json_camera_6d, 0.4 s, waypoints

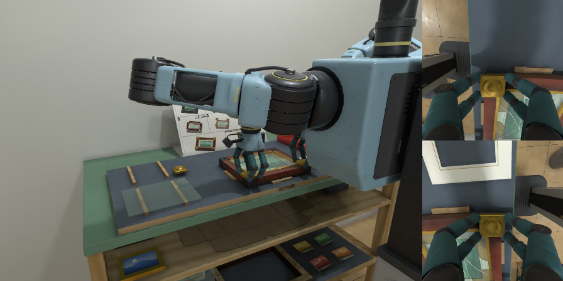R 319 68 911, 2 95 31, 37 28 -89, 37, tips 18 -27 130, 19 26 130, -19 26 131, -19 -27 130. L 118 100 827, 2 95 31, -45 -27 85, 37, tips 18 27 130, 19 -27 131, -19 -27 131, -19 27 130. Base. Camera 416, -2 -95 -31
{"right": {"position": [0.319, 0.068, 0.911], "rotation": [0.930, -0.128, 0.344, 0.367, 0.281, -0.887], "gripper": 0.037, "thumb": [0.018, -0.027, 0.130], "index": [0.019, 0.026, 0.130], "middle": [-0.019, 0.026, 0.131], "ring": [-0.019, -0.027, 0.130]}, "left": {"position": [0.118, 0.100, 0.827], "rotation": [-0.892, 0.158, -0.423, -0.451, -0.270, 0.851], "gripper": 0.037, "thumb": [0.018, 0.027, 0.130], "index": [0.019, -0.027, 0.131], "middle": [-0.019, -0.027, 0.131], "ring": [-0.019, 0.027, 0.130]}, "base": [0.000, 0.000, 0.000]}

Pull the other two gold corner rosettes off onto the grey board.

{"right": {"position": [0.318, 0.065, 0.910], "rotation": [0.925, -0.132, 0.357, 0.380, 0.275, -0.883], "gripper": 0.023, "thumb": [0.019, -0.004, 0.122], "index": [0.019, -0.010, 0.114], "middle": [-0.019, -0.010, 0.113], "ring": [-0.019, 0.010, 0.114]}, "left": {"position": [0.118, 0.098, 0.826], "rotation": [-0.902, 0.152, -0.405, -0.432, -0.268, 0.861], "gripper": 0.023, "thumb": [0.018, 0.004, 0.122], "index": [0.019, 0.010, 0.114], "middle": [-0.019, 0.009, 0.114], "ring": [-0.019, -0.008, 0.115]}, "base": [0.000, 0.000, 0.000]}
